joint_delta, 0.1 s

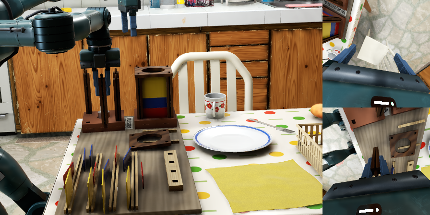R joints 92 28 -92 107 -89 89 -12, 408 -67 168, 1 -1 -100, 100 2 1, 19. L joints 111 60 -99 87 -80 99 -138, 486 371 277, 1 0 -100, -26 97 0, 110. Torso joints 347. Base. Camera 515 -1469 532, 4 96 -29, 100 -5 -3

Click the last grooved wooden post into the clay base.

R500411505500505495580482 L502500501499501502500500 B500500500
